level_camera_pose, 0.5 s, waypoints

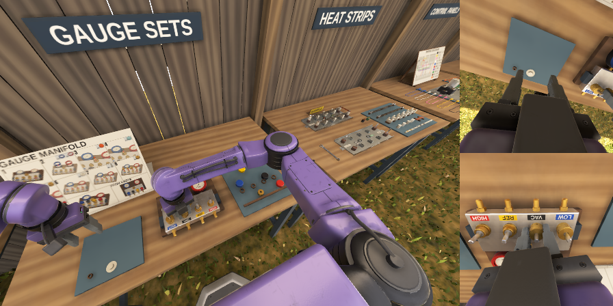R -176 579 245, 0 100 0, -82 0 -58, 27. L -430 501 144, 0 100 0, 82 0 57, 50. Base. Camera 644, 0 72 70, 100 0 0
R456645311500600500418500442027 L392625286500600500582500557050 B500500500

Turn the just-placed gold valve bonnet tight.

R456645311500600500415500553000
